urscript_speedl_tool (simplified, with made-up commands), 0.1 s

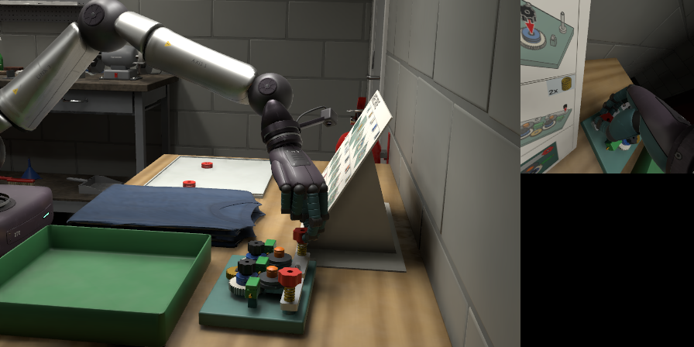R 81 330 969, 0 100 -1, 41 -1 -91, 10, tips 27 37 122, 23 59 125, 5 65 125, -10 43 56, -22 42 51. Base. Camera 412, 0 24 97, 100 -2 0

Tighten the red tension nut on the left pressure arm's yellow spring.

speedl(in_tool([0.000, 0.000, 0.000, 0.00, 0.00, 0.00]), a=5)
rq_move(255)
set_thumb([-0.025, 0.005, -0.007])
set_index([0.000, 0.000, 0.000])
set_middle([0.000, 0.000, 0.000])
set_ring([0.000, 0.000, 0.000])
set_little([0.000, 0.000, 0.000])
set_base([0.000, 0.000, 0.00])
